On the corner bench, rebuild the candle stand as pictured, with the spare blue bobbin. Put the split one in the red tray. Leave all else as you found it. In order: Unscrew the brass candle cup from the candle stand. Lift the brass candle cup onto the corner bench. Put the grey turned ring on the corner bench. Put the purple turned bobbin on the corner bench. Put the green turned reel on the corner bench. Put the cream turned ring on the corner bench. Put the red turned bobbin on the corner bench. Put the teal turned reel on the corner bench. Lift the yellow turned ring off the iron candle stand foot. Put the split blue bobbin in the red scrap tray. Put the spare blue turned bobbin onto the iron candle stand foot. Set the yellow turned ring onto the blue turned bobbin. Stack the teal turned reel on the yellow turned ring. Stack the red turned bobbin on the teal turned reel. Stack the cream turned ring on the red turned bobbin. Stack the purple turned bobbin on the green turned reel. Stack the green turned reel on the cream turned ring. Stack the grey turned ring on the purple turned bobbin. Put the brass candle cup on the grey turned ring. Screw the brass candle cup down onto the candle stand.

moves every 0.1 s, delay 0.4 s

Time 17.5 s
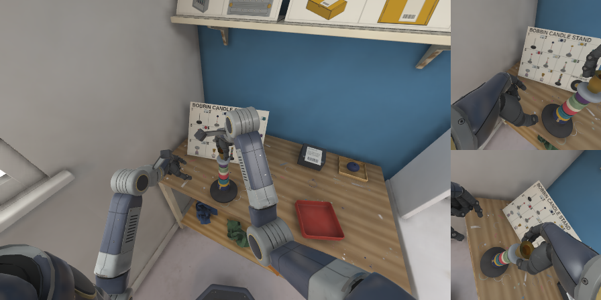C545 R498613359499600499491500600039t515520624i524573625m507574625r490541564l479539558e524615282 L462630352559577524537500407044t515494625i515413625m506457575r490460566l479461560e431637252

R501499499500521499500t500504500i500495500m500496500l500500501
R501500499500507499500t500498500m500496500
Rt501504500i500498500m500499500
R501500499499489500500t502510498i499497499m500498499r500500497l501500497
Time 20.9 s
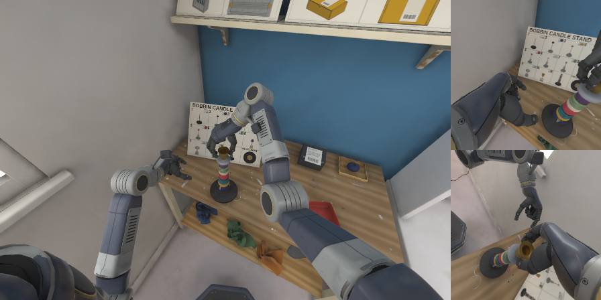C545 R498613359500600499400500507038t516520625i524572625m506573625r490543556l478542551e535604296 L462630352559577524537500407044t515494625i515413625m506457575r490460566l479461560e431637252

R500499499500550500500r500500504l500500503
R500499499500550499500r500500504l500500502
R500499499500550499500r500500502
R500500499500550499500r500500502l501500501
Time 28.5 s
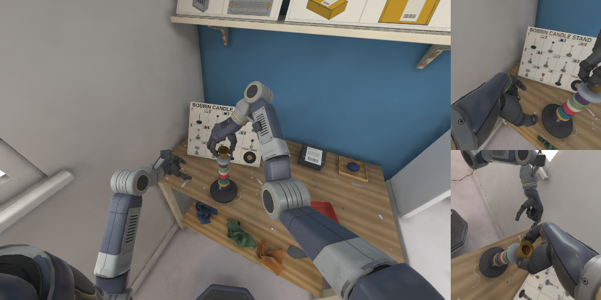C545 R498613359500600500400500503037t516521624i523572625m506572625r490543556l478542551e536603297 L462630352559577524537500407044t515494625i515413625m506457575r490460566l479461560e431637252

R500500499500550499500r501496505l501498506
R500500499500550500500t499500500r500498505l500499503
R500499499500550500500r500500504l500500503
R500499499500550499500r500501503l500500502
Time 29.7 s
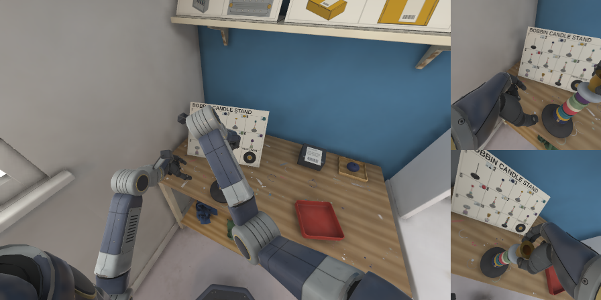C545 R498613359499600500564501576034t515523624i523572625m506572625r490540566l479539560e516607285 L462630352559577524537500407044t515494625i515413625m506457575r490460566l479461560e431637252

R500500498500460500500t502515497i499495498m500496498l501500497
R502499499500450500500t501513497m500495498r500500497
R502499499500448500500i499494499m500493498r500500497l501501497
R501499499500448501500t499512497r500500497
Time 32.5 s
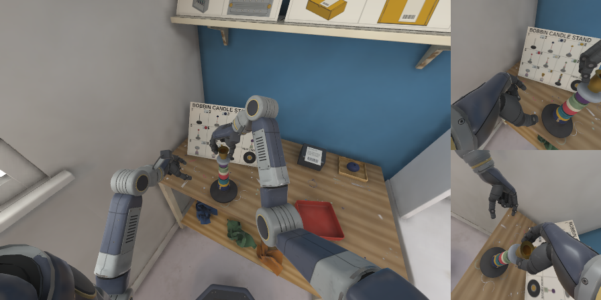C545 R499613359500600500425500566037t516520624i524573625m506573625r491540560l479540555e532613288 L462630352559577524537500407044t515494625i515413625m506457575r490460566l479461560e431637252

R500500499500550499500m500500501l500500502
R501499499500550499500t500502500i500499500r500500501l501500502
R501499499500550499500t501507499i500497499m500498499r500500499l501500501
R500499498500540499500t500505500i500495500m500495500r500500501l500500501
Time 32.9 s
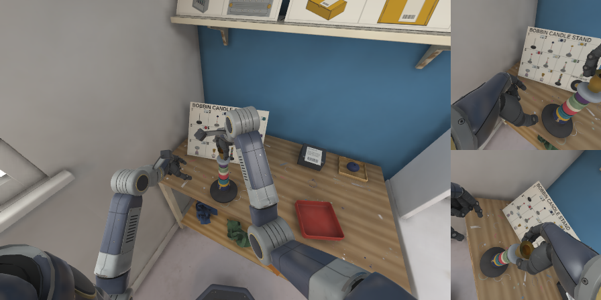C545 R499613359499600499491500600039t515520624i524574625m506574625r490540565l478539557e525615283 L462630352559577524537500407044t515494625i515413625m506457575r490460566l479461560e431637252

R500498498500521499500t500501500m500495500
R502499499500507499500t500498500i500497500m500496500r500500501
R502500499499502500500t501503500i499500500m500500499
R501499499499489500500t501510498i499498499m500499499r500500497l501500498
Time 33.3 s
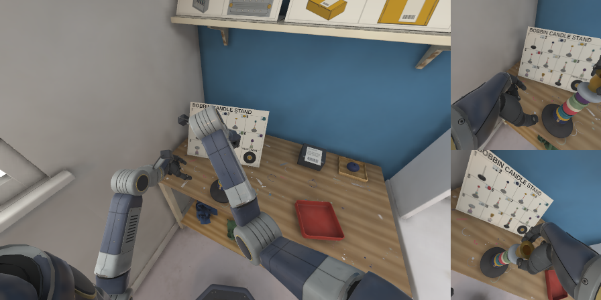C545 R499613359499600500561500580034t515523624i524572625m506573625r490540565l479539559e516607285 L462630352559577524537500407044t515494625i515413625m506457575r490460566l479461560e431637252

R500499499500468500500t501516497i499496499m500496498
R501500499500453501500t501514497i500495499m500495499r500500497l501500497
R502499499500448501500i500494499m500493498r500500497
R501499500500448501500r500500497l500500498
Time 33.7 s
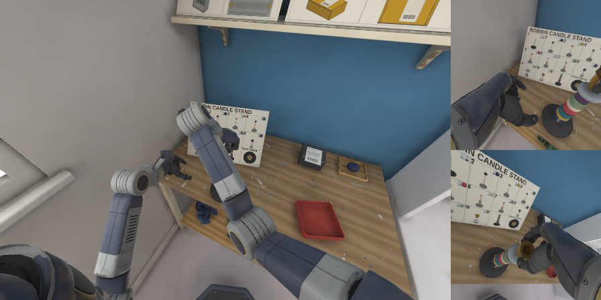C545 R499613359500600499568501573031t515523624i523570625m506570625r490540566l478539559e516607285 L462630352559577524537500407044t515494625i515413625m506457575r490460566l479461560e431637252

R501499500500448501500t499513497r500500497l500500498
R501499499501447501500r500500497l500501498
R500499499501447501500
R500499500500448501500m500495499r500501497l500501498
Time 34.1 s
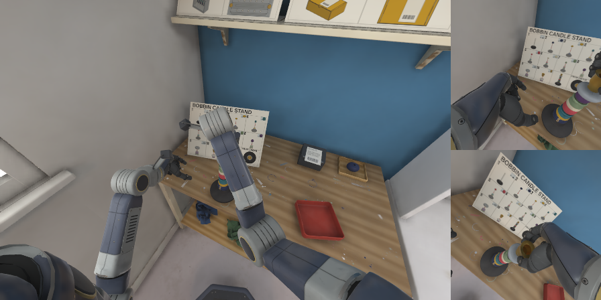C545 R498613359500600499506501600028t516526624i524569625m506569625r490540562l479539556e525615284 L462630352559577524537500407044t515494625i515413625m506457575r490460566l479461560e431637252

R500499500500448501500e509480522
R500499499500447501500
R500499499500447501500i499496499r499501499l500501498
R500499499500449501500
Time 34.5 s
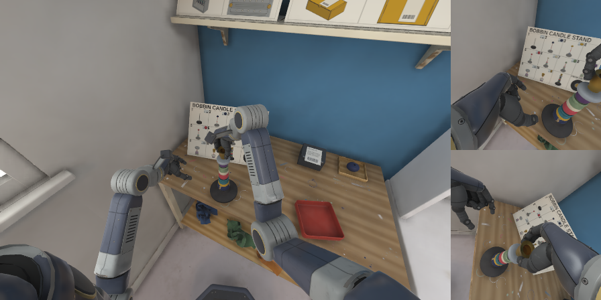C545 R498613359501600499434501575028t516525624i524568625m506569624r490540559l479540554e532613289 L462630352559577524537500407044t515494625i515413625m506457575r490460566l479461560e431637252

R500499499500452501500
R500499499499459501500t498514496r500502499
R500499498499477501500
hold
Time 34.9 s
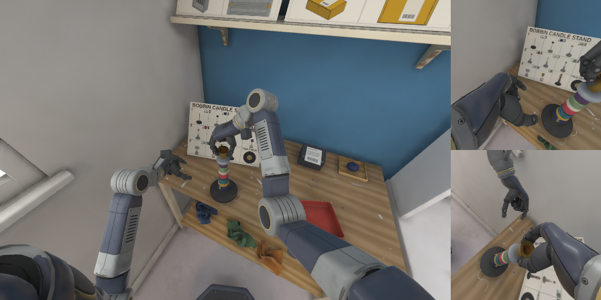C545 R498612359501600500400501506028t516525624i524568625m506568625r490541557l478541551e536599299 L462630352559577524537500407044t515494625i515413625m506457575r490460566l479461560e431637252

hold
R499499499t499512497
R499499499500501500500t500505499i500498500m500498499
R499499499500503500500t500499500i500501500m500501500
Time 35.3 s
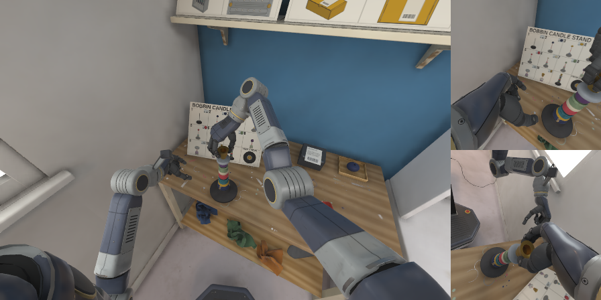C545 R499612358500600499408500460028t515525624i524568625m506569625r490543556l478542551e537588304 L462630352559577524537500407044t515494625i515413625m506457575r490460566l479461560e431637252

R499499499500508500500t500498500i500502500m500502500
R499499499500523500500t500498500i500503500m500503500
R500500498500539500500t500498500i500503500m500503500
R501500498500548500500
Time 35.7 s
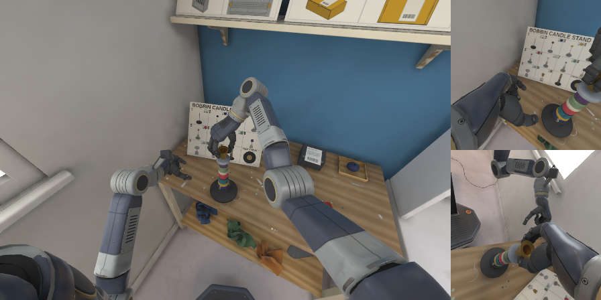C545 R498612359500600499408500461029t515524624i524569625m506569625r490543556l478542551e537589304 L462629352559577524537500407044t515494625i515413625m506457575r490460566l479461560e431637252

R501499498500550500500e491535475
R501499499500550499500r500499501l500499501
R500500499500550499500m500501500r500498502l500498502
R500500499500550499500t500499500i500501500r500499504l501498505
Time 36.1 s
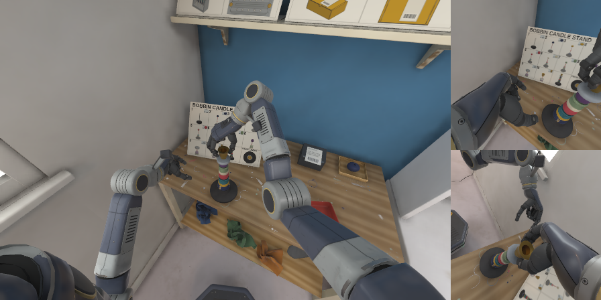C545 R498612358500600499400500503036t515521624i524572625m506572625r490543556l478542551e536603297 L462630352559577524537500407044t515494625i515413625m506457575r490460566l479461560e431637252

R500499499500550500500r500499503l500500504
R501499499501550500500r500499506l501500503
R501499499500550499500r500499505l500500502
R500499499500550499500r500499505
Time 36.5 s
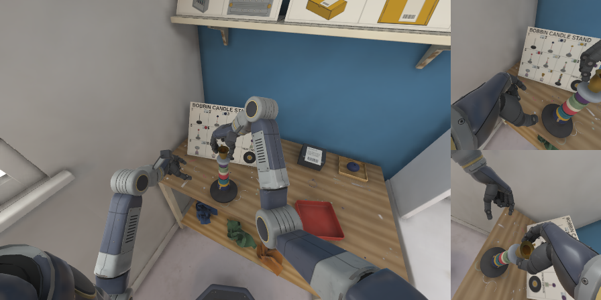C545 R498613359500600499430501571037t515521624i524573625m506573625r490542557l478540552e531614287 L462630352559577524537500407044t515494625i515413625m506457575r490460566l479461560e431637252

R500499499500550498500t500502500i500498500m500498500l500499503
R500499499500550499500t500504500r500500501
R500499499500548499500t500502500l501500502
R501499499500532499500t500504500i500496500m500496500
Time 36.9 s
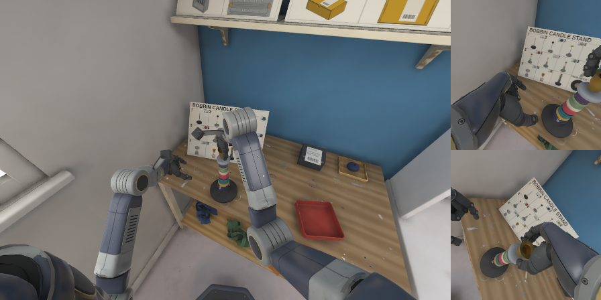C545 R499612359499600499499501600038t515520624i524574625m506574625r490540564l478540557e524615283 L462630352559577524537500407044t515494625i515413625m506457575r490460566l479461560e431637252

R501498499500514499500t500501500i499500500m501500500
Rt500505499i500498500m500498500r500500499l500500499
R502499498500499500500t501511498i500496499m500496499r500500497l500500497
R501500499500481500500t501514497i500494499m499495498
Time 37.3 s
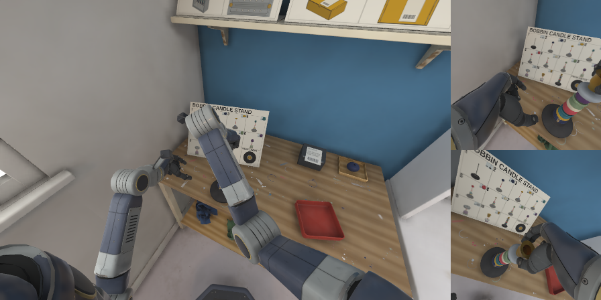C545 R498612359499600500564500576034t515523624i524571625m506572625r490540566l479539559e516606285 L462630352559577524537500407044t515494625i515413625m506457575r490460566l479461560e431637252

R501500499499460500500i499495499r500500497l501501497
R501499499500450500500t500514497i499494499m500494499r500500497
R501499500500448501500r500500497l501501498
R501499500500448501500r500500497l500500498
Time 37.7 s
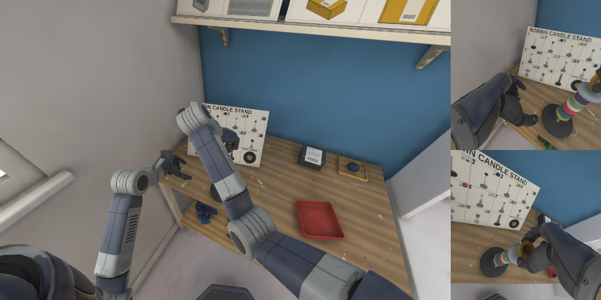C545 R499612359500600500566500575030t515525624i524570625m506569625r490540564l479539557e517608285 L462630352559577524537500407044t515494625i515413625m506457575r490460566l479461560e431637252

R501500500500448501500l500500498
R501500499500448501500r500501497l500500498
R500500499500448501500
R500500500500447501500e511484519
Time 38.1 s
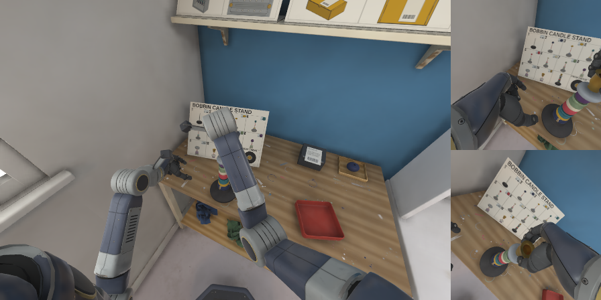C545 R498612359500600499498501600028t516525624i524569625m506568625r490540560l479540554e526615284 L462630352559577524537500407044t515494625i515413625m506457575r490460566l479461560e431637252

R500499500500447501500r499501499l500501499
R500499499500448501500
R500500499499448501500
R500499499499450501500t498514496r500502499
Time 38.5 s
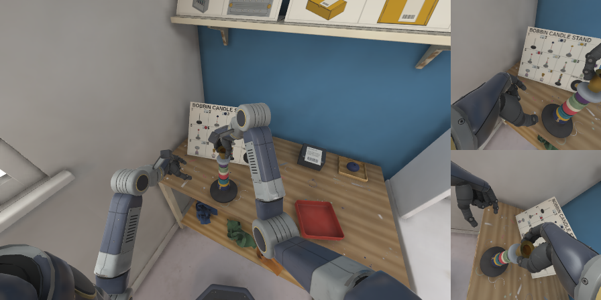C545 R498612359501600500428501569028t516525624i524568625m506568625r490541557l479540552e533612290 L462630352559577524537500407044t515494625i515413625m506457575r490460566l479461560e431637252

R499499499500453501500t498513497m500496499r500501499
R499499498500466501500t499506498i500497499m500498499
Rt500499500i500501500m500501500r500499500
R500499498500498500500t500499500i500502500m500502500
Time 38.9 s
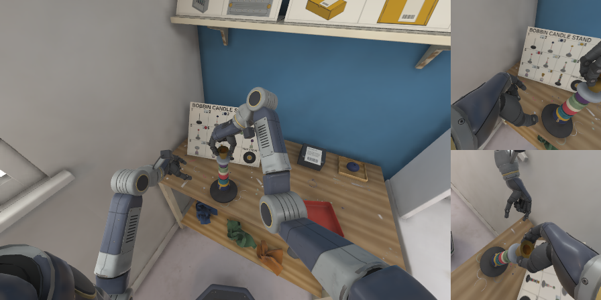C545 R498612359501600500400501498028t516525624i524568625m506568625r490542557l478541551e536597301 L462630352559577524537500407044t515494625i515413625m506457575r490460566l479461560e431637252

R500499498500504500500t500498500i500503500m500503500
R500500499500517500500t500497500i500504500m500504500
R500500499500534500500i500502500
R501500498500545500500
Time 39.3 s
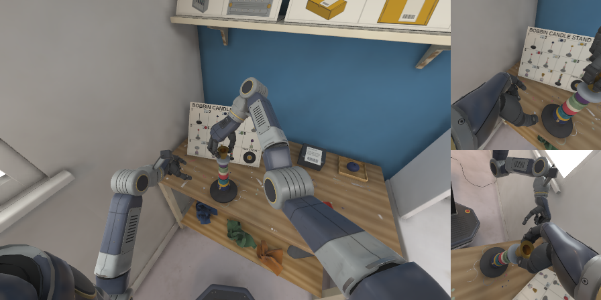C545 R498612358500600500408500461031t517523624i524569625m506569625r490542556l478541551e537589304 L462630352559577524537500407044t515494625i515413625m506457575r490460566l479461560e431637252

R501499498500549500500t500499500r500499502l500499501e492537476
R501499499500550500500t499500500i500501500r500499504l501498503
R500499499500550500500m500501500l500498505
R500499499500550500500t499500500r500499506
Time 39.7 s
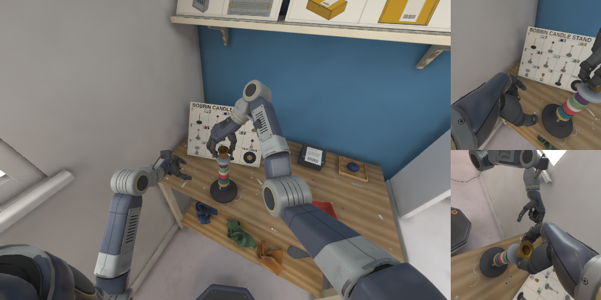C545 R498612359501600500400501496038t517520624i524573625m506573625r490542556l478541551e537602298 L462630352559577524537500407044t515494625i515413625m506457575r490460566l479461560e431637252

R501499499500550500500l500500502
R501499499500550499500r500500504l501500502
R500500499500550499500r500500502
R500500499500550499500r500500502l500500502
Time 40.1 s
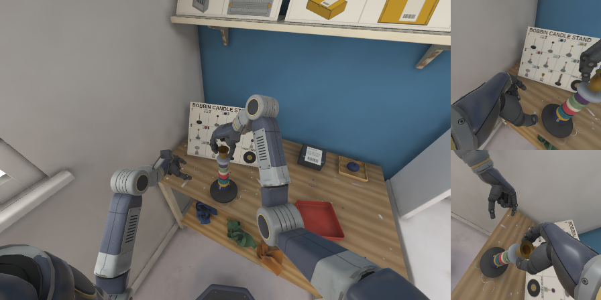C545 R498612359500600499425500566039t516520624i524573625m506574625r490541560l478539555e532613288 L462630352559577524537500407044t515494625i515413625m506457575r490460566l479461560e431637252

R500499499500550499500l500500502
R500499499500550499500t500503500i500499500m500499500
R500499498500550499500t500508499i499497500m500497500r500501499l501500500
R501499498500540499500t499505500i500496500m500496500r500501500l501500500
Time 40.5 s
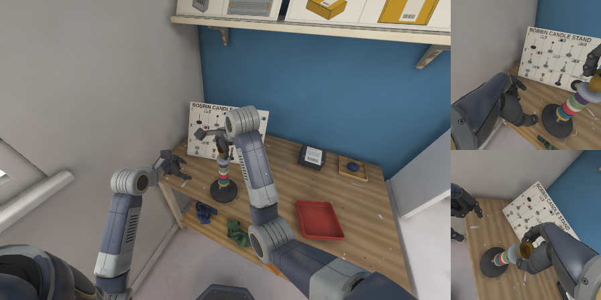C545 R499612359499600499491500600039t516520624i524574625m506574625r490540565l479539558e526615284 L462630352559577524537500407044t515494625i515413625m506457575r490460566l479461560e431637252

R501499499500521499500t499503500i500496500m500496500
R501499499500507499500t501500500i500501500m501500500
R502500499499502500500t502506499i499499500m500499500r500500499l500500499
R501499499499489500500t502512497i499496499m500496498r500500497l500500497
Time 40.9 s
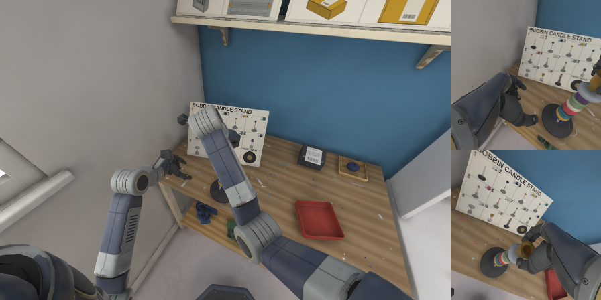C545 R498612359499600500561500579033t515524624i524572625m506572625r490540566l479539559e517607285 L462630352559577524537500407044t515494625i515413625m506457575r490460566l479461560e431637252

R501499500500467500500t502514497i499494499m500495498
R501500500500453501500t501514497i500493499m500494499r500500497l501500497
R501499499500448501500m500495499r500500497
R501499500500447501500r500500497l501501498
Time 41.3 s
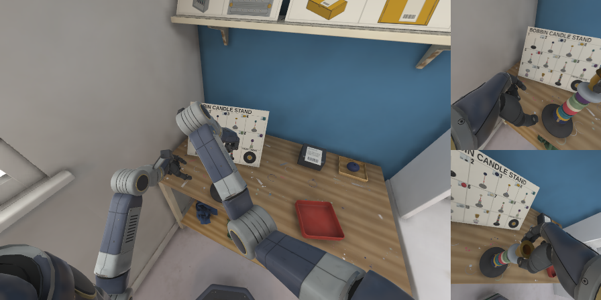C545 R499612359500600499569501573031t515524624i523570625m506570625r490541565l479539559e516606286 L462630352559577524537500407044t515494625i515413625m506457575r490460566l479461560e431637252

R500500500500448501500r500500497l500500498
R500500499501448501500r500500497l500500498
R500499499501448501500
R500499499500448501500r499501498l500501498e511486518
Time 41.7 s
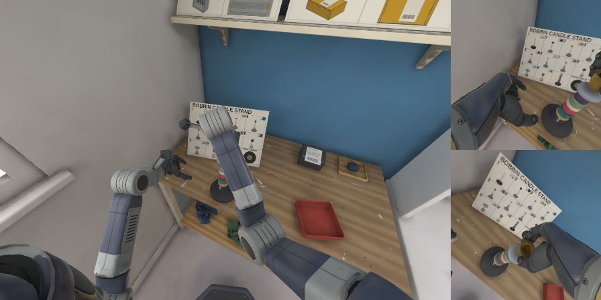C545 R498612359500600499506501600028t515525624i524569625m506569625r490540561l479539555e526615284 L462629352559577524537500407044t515494625i515413625m506457575r490460566l479461560e431637253

R500500499499447501500
R499499499500447501500
R499499499500447501500r500501499l500501499
R499499499500449501500
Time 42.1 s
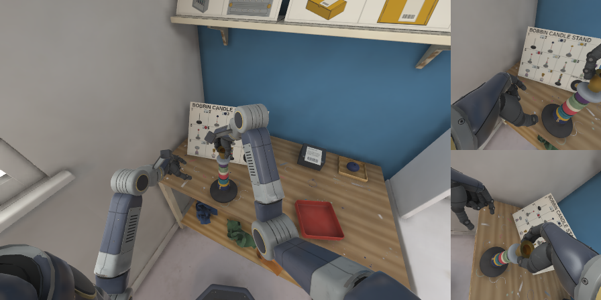C545 R498612359501600500434501575028t515525624i524569625m506568625r491540558l479540553e532612289 L462630352559577524537500407044t515494625i515413625m506457575r490460566l479461560e431637252

R499499498499452501500
R500499498499460501500t499514496r500501499l500501500
R500499498500478501500
R500499497500493500500
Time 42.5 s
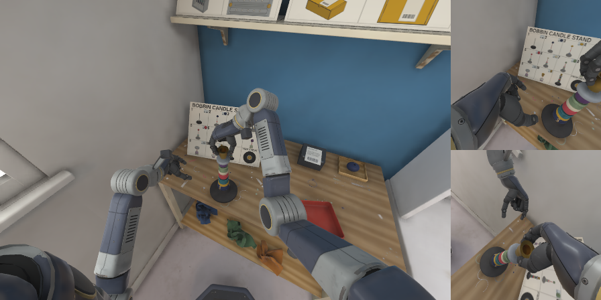C545 R498612359501600500400501505028t516525624i524569625m506568625r490542557l478541551e536599300 L462630352559577524537500407044t515494625i515413625m506457575r490460566l479461560e431637252

hold
R499499498
hold
hold
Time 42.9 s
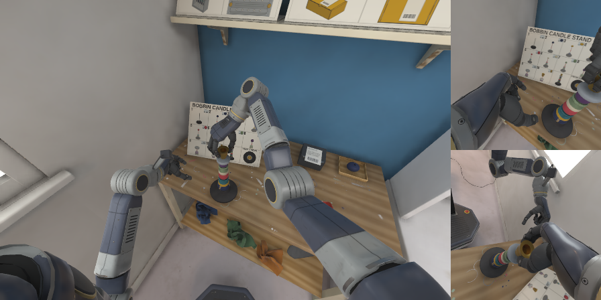C545 R499612359500600500408500460028t516525624i524569625m506568625r490542556l478542551e537588304 L462630352559577524537500407044t515494625i515413625m506457575r490460566l479461560e431637252

Rt499509498i499496499m500497499
R499499498500501500500t500502500i500499500m500499500
R499499498500503500500t500499500i500501500m500501500
R500499498500508500500t500498500i500503500m500503500
R500500499500524500500t500498500i500504500m500504500
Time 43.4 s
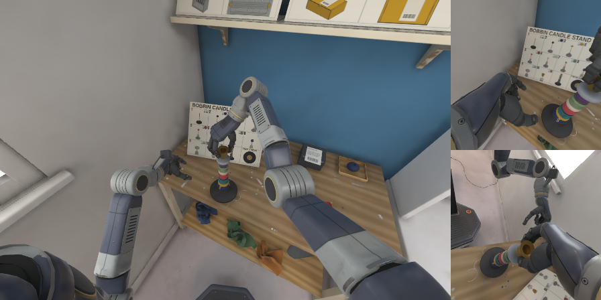C545 R498612359500600500409500460028t515525624i524569625m506568625r490543556l478542551e537588304 L462630352559577524537500407044t515494625i515413625m506457575r490460566l479461560e431637252

R500500499500540500500
R501500498500547500500t500499500i500502500e494540477
R501499498500549500500
R501499499500550500500r500500501l500500501
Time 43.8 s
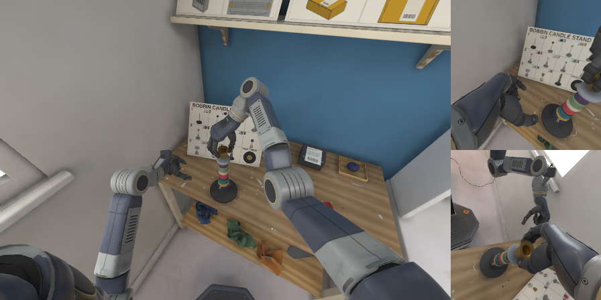C545 R498612359500600500405500470034t515522624i524571625m506570625r490543556l478542551e537594302 L462630352559577524537500407044t515494625i515413625m506457575r490460566l479461560e431637252

R500499499500550499500r500500503l500498503
R500500499500550499500m500501500r500499503l500499503
R501499499500550500500r500497504l501498505
R501499499500550500500r500498504l500500503
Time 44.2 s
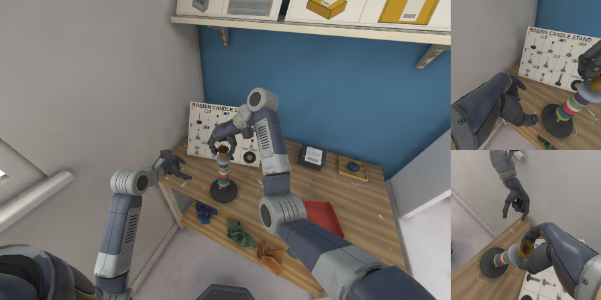C545 R498612359500600500408500540037t515521624i524574625m506573625r490543556l478542551e534609292 L462629352559577524537500407044t515494625i515413625m506457575r490460566l479461560e431637252

R500499499500550499500r500498504l500500503
R500500499500550499500r500500502l500500502
R500499499500550499500t500501500i500498500m500498500r500501503l501499503
R500499499500550499500t500505500m500499500r500501502l501499502
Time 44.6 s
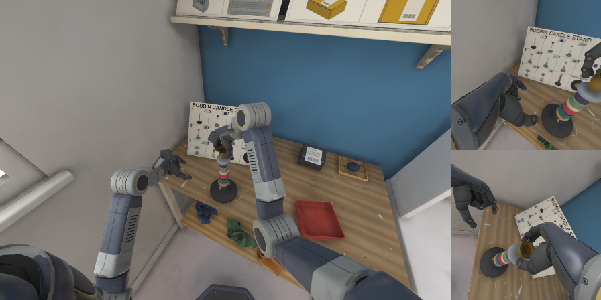C545 R499612359499600499461500592038t515520624i524574625m506573625r490540561l478540556e529615285 L462629352559577524537500407044t515494625i515413625m506457575r490460566l479461560e431637252

R501499499500548499500t500503500i500497500m500498500r500500502
R501499498500533499500t500504500i500495500m500496500r500500501
R501499498500514499500t500499500
R501500499499504499500t501503499i500499499m500501500
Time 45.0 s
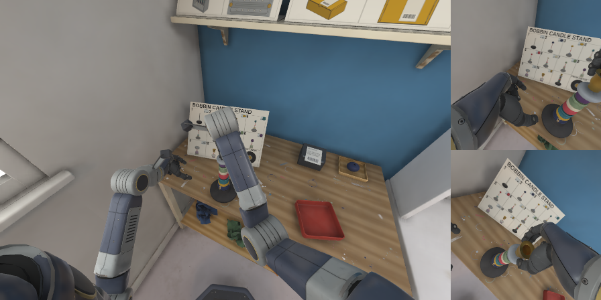C545 R499612359499600500536501593036t515521624i524573625m506573625r490540565l478540559e520610284 L462629352559577524537500407044t515494625i515413625m506457575r490460566l479461560e431637252

R501500499499499500500t501508498i499497499m500499499r500500499l500500499
R501499499500481500500t502514497i499495499m500496499r500500497l500500497
R501499499500460500500t502514497i499494499m500495499l501500497
R501499499500450501500t501514497i499493499m500495499r500500497
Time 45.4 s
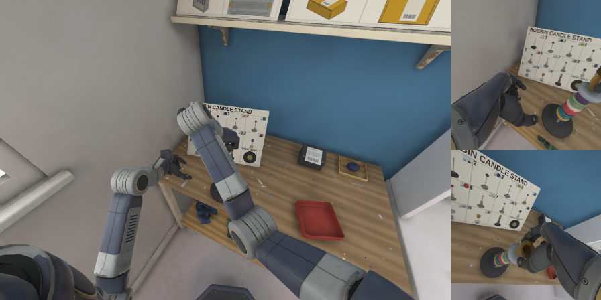C545 R499612359500600500569500572032t514522625i524569626m506570625r490540566l479539559e516605286 L462630352559577524537500407044t515494625i515413625m506457575r490460566l479461560e431637252

R502499499500448501500r500500497l501501498
R501499500500448501500i499493498r500500497l500500498
R501500500500448500500t499514497r500500497l500500498
R500499499500448501500r500500497l500500498
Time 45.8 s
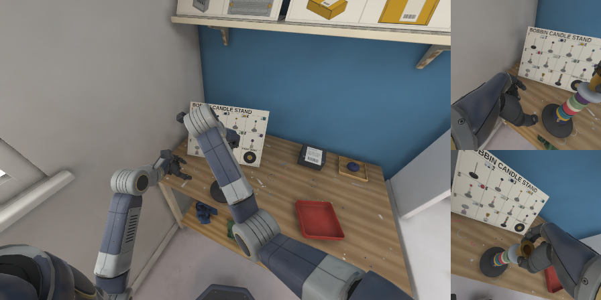C545 R499612359500600499537501593029t516525624i524569625m506569625r490540563l479539557e522612284 L462629352559577524537500407044t515494625i515413625m506457575r490460566l479461560e431637252

R500499499500448501500e512491514
R501499500500448501500r500501498l500501498
R500499500500448501500
R500499499500448501500
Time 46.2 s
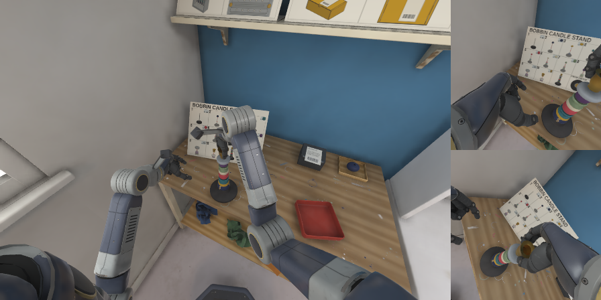C545 R498612359501600499460501592028t516525624i524568625m506568625r490540560l479540554e531614286 L462629352559577524537500407044t515494625i515413625m506457575r490460566l479461560e431637253

R500499499499448501500i499494499r499501499l500501499
R500499499499450501500
R500499499500453501500
R500499498500466501500r500502499
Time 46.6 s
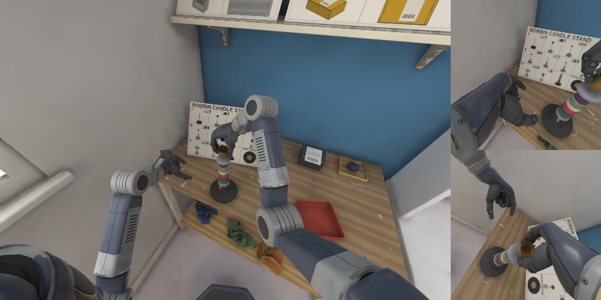C545 R498612359501600500407501536028t515525624i524568625m506569625r491541557l479541552e535606295 L462629352559577524537500407044t515494625i515413625m506457575r490460566l479461560e431637252

R500499498499485501500
hold
hold
R499498498
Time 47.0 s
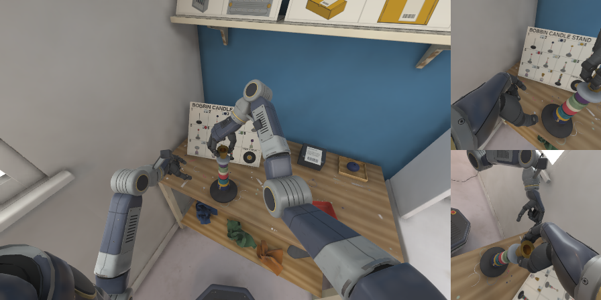C545 R498612359500600500406500466028t515525624i524568625m506569625r490541556l478542551e537589304 L462629352559577524537500407044t515494625i515413625m506457575r490460566l479461560e431637252

hold
R499497498
R499496498
hold
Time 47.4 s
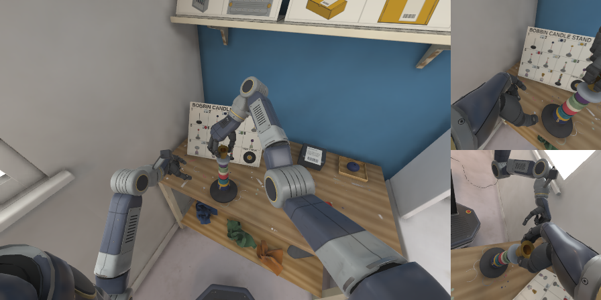C545 R498612359500600500409499459028t515525624i524568625m506569625r490543556l478542551e537588305 L462629352559577524537500407044t515494625i515413625m506457575r490460566l479461560e431637252

R500497498
hold
R500498498
R500497498 L502499499
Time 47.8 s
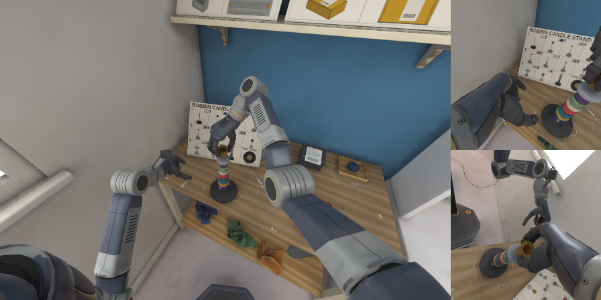C545 R498611358500600500409500460028t515525624i524568625m506569625r490543556l478542551e537587305 L462629352559577524537500407044t515494625i515413625m506457575r490460566l479461560e431637252

R500489498t499512497i499494499m500495498 L507495499t500498500i500504500m500500499
R502480497 L514491498t500500499i499500500
R513481491e517500503 L521487497t500498500i500503500
R523487484501501500500t501511498i499495499e540511504 L527484497t500501500i500498500
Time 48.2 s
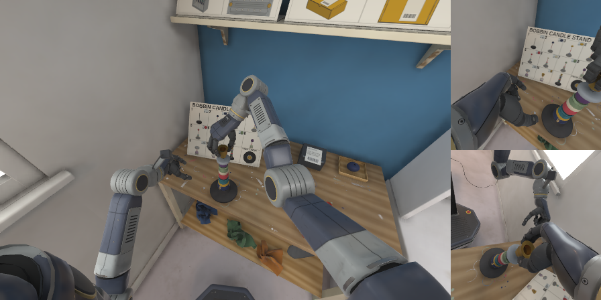C545 R498611358500600499409500460028t514525624i524568625m506569625r490543556l478542551e537587305 L462629352559577524537500407044t515494625i515413625m506457575r490460566l479461560e431637252

R528497478e550518499 L532483498m500500501
R532509475499501500500e549523492 L536484501
R528515477499505500500e541524488 L534487504
R516513486499511500500e531520487 L526493505
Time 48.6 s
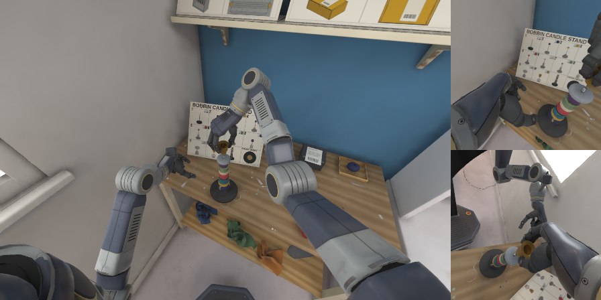C545 R502604356500600500408500460028t513526624i524568626m506570625r490543556l478542551e546588306 L469625352559577524537500407041t515492625i515416626m506457574r490460566l479461560e428635258

R507510493499516500500e522515489 L515498504
R503510495499518500500e518514489 L506499501
R503511496499517501500e518514488
R503514496500517501500t502510497e516515486
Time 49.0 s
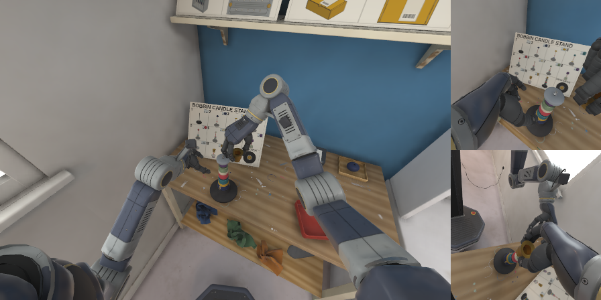C545 R513608347500600501406501465028t513525624i524569626m506570625r490543556l478542551e563598301 L483620353559577524537500407043t515493625i515413626m506457575r490460566l479461560e425632270

R504516496500518500500e511518484
R503517496500517500500
R503517497500517500500
R503516497500517500500
